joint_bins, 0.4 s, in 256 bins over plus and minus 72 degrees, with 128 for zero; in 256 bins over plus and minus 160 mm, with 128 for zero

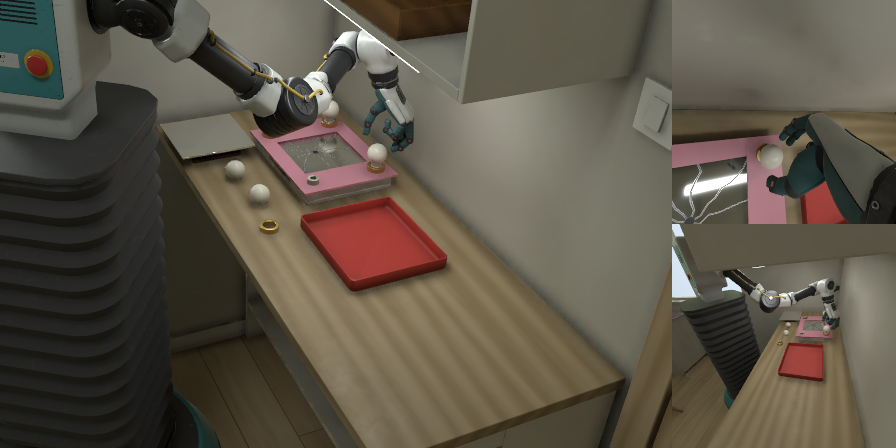R joints 24 38 69 19 -94 77, 438 -552 124, 1 37 -93, -2 -93 -37, 57, tips 15 11 124, 24 83 125, 7 82 126, -10 40 66, -21 39 60. Torso joints 431. Base. Camera -1296 -673 1033, 83 10 -55, 16 -99 6

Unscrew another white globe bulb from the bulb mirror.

127 124 121 124 135 127 117 128 135 128 128 121 128 128 121 128 128 128 128 128 128 128 128 128 128 128
